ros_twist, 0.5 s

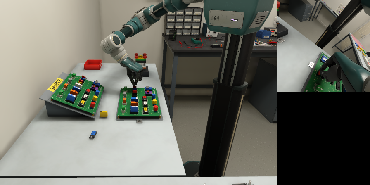R 276 -300 52, 0 0 -100, -76 65 0, 0, tips 13 43 124, 21 49 125, 7 44 65, -10 42 58, -22 41 53. Base. Camera 876 420 456, -59 -68 -44, -76 65 1

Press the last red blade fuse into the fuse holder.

twist: {linear: {x: 0.002, y: -0.002, z: 0.011}, angular: {x: 0.00, y: 0.01, z: -0.02}}
gripper: {position: 0.000}
thumb: {thumb_x: -0.001, thumb_y: -0.028, thumb_z: 0.010}
index: {index_x: -0.005, index_y: 0.029, index_z: 0.011}
middle: {middle_x: 0.000, middle_y: -0.002, middle_z: 0.011}
ring: {ring_x: -0.001, ring_y: -0.001, ring_z: 0.000}
little: {little_x: 0.001, little_y: 0.000, little_z: 0.005}
cmd_vel: {linear: {x: 0.000, y: 0.000}, angular: {z: 0.000}}
